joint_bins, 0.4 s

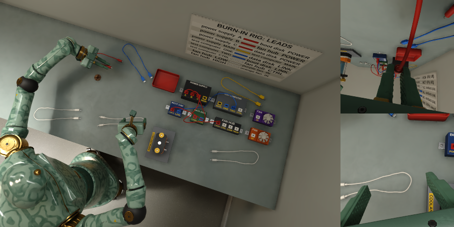R joints 130 25 -97 86 126 -79 36, 619 -35 192, 34 36 -87, 75 -66 2, 90. L joints 93 51 -58 64 139 -84 144, 698 307 138, 41 -70 -58, 89 44 11, 11. Torso joints 192. Base. Camera 631 -272 1272, 13 13 -98, 75 -66 1

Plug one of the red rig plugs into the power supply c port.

102 99 133 117 125 130 95 209 149 138 132 177 119 123 144 0 128 128 128 128
